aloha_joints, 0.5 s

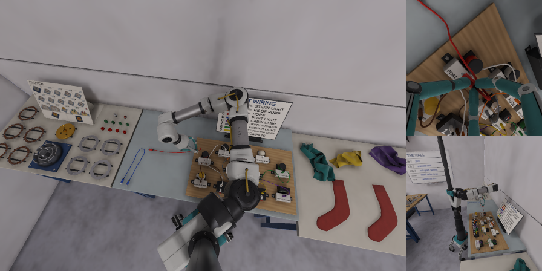R joints 101 42 -114 110 -89 99 -1, 383 -241 160, -17 -41 -90, -34 -83 44, 7, tips 0 -13 199, 8 4 200, -8 4 200. Torso joints 451. Base. Camera 33 -53 1104, 38 -27 -89, -59 -81 0
[1.765, 0.734, -1.982, 1.924, -1.547, 1.719, -0.020, 0.04, 0.000, -0.013, 0.199, 0.008, 0.004, 0.200, -0.008, 0.004, 0.200, 0.451, 0.000, 0.000, 0.000]

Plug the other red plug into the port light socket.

[1.766, 0.754, -1.985, 1.930, -1.553, 1.716, -0.033, 0.00, 0.000, -0.014, 0.199, -0.002, 0.002, 0.197, 0.002, 0.002, 0.197, 0.451, 0.001, -0.001, 0.000]
